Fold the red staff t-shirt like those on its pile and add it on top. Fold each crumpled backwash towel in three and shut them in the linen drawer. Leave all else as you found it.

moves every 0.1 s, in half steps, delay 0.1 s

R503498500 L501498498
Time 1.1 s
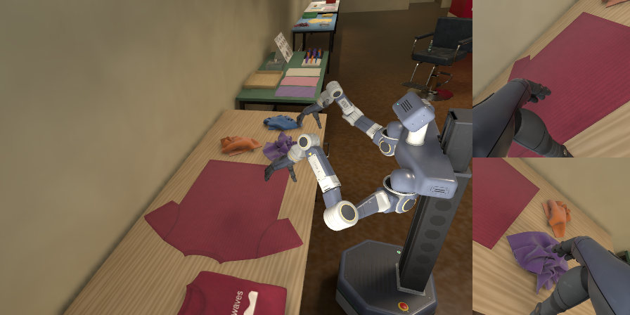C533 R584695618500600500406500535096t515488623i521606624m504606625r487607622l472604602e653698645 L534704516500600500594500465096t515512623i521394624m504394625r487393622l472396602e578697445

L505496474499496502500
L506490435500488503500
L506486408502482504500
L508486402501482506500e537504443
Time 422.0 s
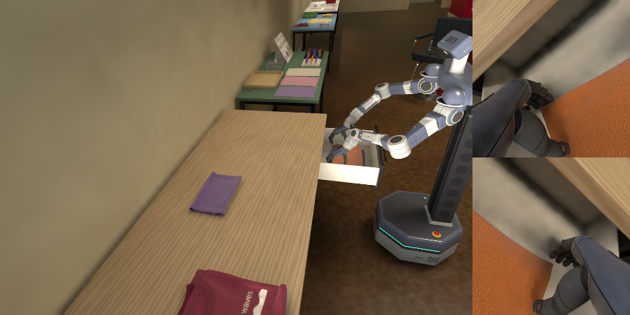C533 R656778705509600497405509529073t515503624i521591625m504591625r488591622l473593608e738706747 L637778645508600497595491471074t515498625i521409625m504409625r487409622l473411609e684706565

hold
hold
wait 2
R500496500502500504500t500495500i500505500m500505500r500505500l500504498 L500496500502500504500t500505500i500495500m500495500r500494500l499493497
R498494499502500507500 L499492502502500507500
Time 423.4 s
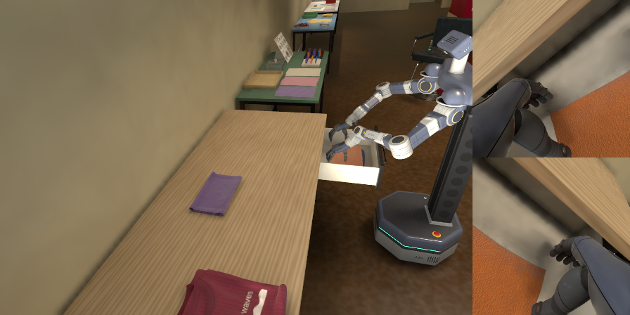C533 R655771705499600500404499529083t515498624i521596625m504596625r488596622l473594607e740704749 L637771645499600501596501470084t515503625i521404625m504404625r487403622l472405607e685704562

R503482500 L503484500
hold
hold
hold
R501460498499500502500t500502500i500498500m500499500r500495500l499499501 L500460500500500503500t500496500i500504500m500505500r500505500l500502501e494478495
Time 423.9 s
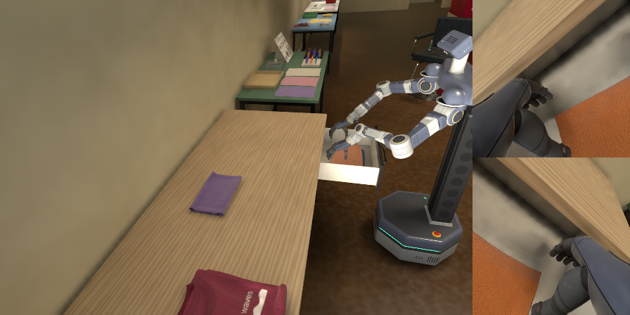C533 R655767705497600501404497529083t515498624i521596625m504596625r488596622l473594607e740703750 L637767645497600501595503470084t515503625i521404625m504404625r487403622l472405607e684703561

R501422498500500503500t500508501i500495501m500498500 L501420498e490460490
R503406500t500504500i500496500m500496500r500497500 L503406500500500503500i500504500e489454492
R500410500502500501500t500506500i500497500m500498500r500499500 L502410501t500501500i500501500m500501500e489452494
R484414505502500504500t500513500i500493500m500496500 L485414506502500504500t500494500i500503500m500502500r500501500e489456502
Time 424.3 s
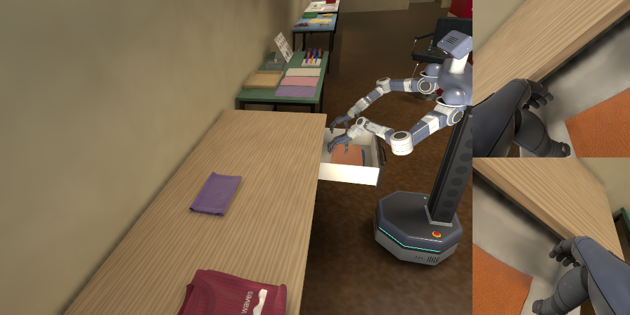C533 R655754705495600501405495529075t515503625i521592626m504594625r488592622l472593608e740697752 L637754645495600501595505470076t515499625i521408625m504409625r487408622l472407608e683696559

R468418509501500506500t500503500i500498500m500498500 L467418511504500505500t500498500i500501500m500501500e488462509
R462420511501500506500t500497500i500501500 L462420511501500506500t500493500i500503500m500502500e488464513
R460424513502500507500 L460424513501500506500t500501500i500499500m500499500e488466516
R460444513502500507500 L460442513502500507500e490474517
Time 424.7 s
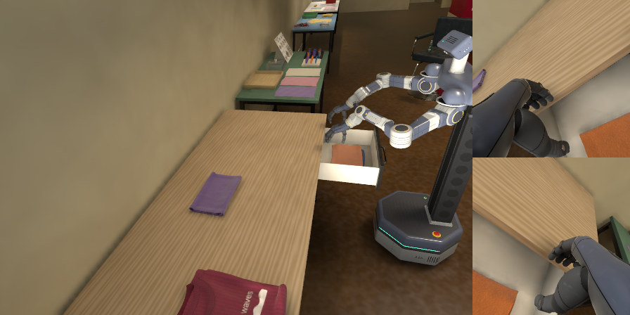C533 R649736707492600502405492529067t515508625i521589626m504591625r488592622l472593608e737687752 L631736647492600502595508471071t515496625i521410625m504410625r487409622l472407608e680687561

R460466513501500506500 L460464513502500507500i500499500m500499500e491486518
R460476513501500506500 L459476512e490490523
R463478513 L462478511502500504500e492492521
R478486506500500503500 L478486506
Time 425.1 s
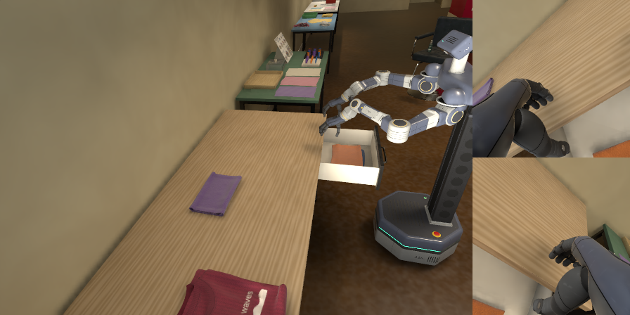C533 R640727710488599504405487529072t515504625i521591625m504591625r488592622l472593608e733683750 L621727650488599504595512470072t515497625i521409625m504409625r487409622l472407608e678682565

R494494501 L496496502500500503500
L503498500
hold
hold
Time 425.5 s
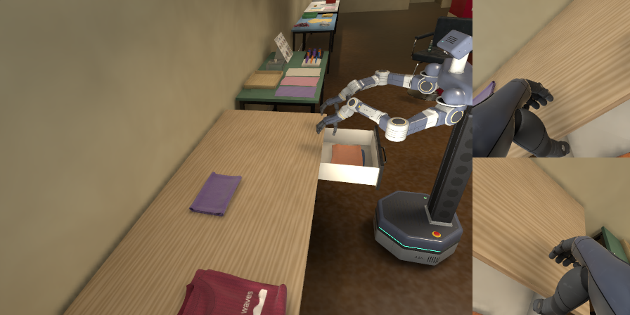C533 R636725711487599504405486529072t515503625i521591625m504591625r488592622l472593608e732682749 L618725651487599504595514471072t515497625i521409625m504409625r487409622l472407608e678682566

B501503500
B504507500
B507512500
B510517500
